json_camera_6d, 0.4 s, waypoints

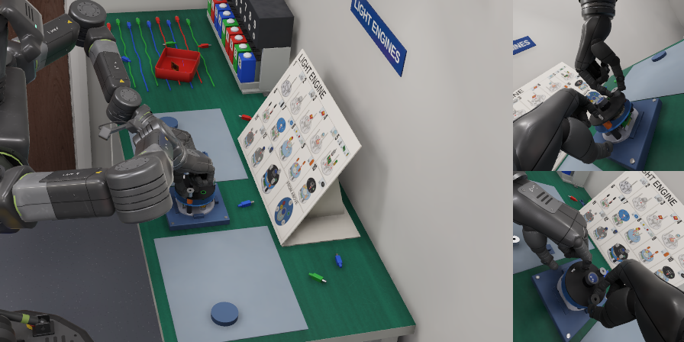R -149 42 1846, -5 78 62, 73 -40 56, 6, tips 15 31 124, 15 61 126, 7 43 74, -10 40 66, -21 39 60. L -172 12 1922, 39 87 29, -74 10 66, 28, tips 15 -17 125, 15 -77 125, 6 -44 75, -10 -40 66, -21 -39 60. Base. Camera 1246, 8 -79 -60
{"right": {"position": [-0.149, 0.042, 1.846], "rotation": [-0.685, -0.478, 0.551, 0.727, -0.400, 0.558], "gripper": 0.006, "thumb": [0.015, 0.031, 0.124], "index": [0.015, 0.061, 0.126], "middle": [0.007, 0.043, 0.074], "ring": [-0.010, 0.040, 0.066], "little": [-0.021, 0.039, 0.060]}, "left": {"position": [-0.172, 0.012, 1.922], "rotation": [-0.549, 0.474, -0.688, -0.742, 0.103, 0.663], "gripper": 0.028, "thumb": [0.015, -0.017, 0.125], "index": [0.015, -0.077, 0.125], "middle": [0.006, -0.044, 0.075], "ring": [-0.010, -0.040, 0.066], "little": [-0.021, -0.039, 0.060]}, "base": [0.000, 0.000, 0.000]}

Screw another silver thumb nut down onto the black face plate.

{"right": {"position": [-0.148, 0.044, 1.847], "rotation": [-0.458, -0.571, 0.681, 0.887, -0.245, 0.392], "gripper": 0.000, "thumb": [0.016, 0.042, 0.121], "index": [0.018, 0.050, 0.122], "middle": [0.007, 0.043, 0.071], "ring": [-0.010, 0.040, 0.063], "little": [-0.021, 0.039, 0.057]}, "left": {"position": [-0.172, 0.015, 1.924], "rotation": [-0.544, 0.477, -0.690, -0.750, 0.093, 0.655], "gripper": 0.025, "thumb": [0.015, -0.017, 0.125], "index": [0.016, -0.072, 0.125], "middle": [0.007, -0.044, 0.075], "ring": [-0.010, -0.040, 0.066], "little": [-0.021, -0.039, 0.059]}, "base": [0.000, 0.000, 0.000]}
